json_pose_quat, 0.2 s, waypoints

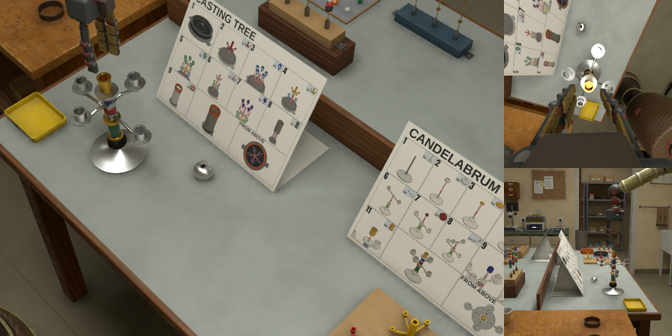R 619 -81 317, 0 1 -100, -86 -50 0, 52. Camera 201 -1184 1382, 37 50 -78, 81 -58 1
{"arm": {"position": [0.619, -0.081, 0.317], "rotation": [0.002, -0.867, 0.498, 0.003], "gripper": 0.052}}

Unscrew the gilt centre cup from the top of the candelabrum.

{"arm": {"position": [0.616, -0.081, 0.290]}}
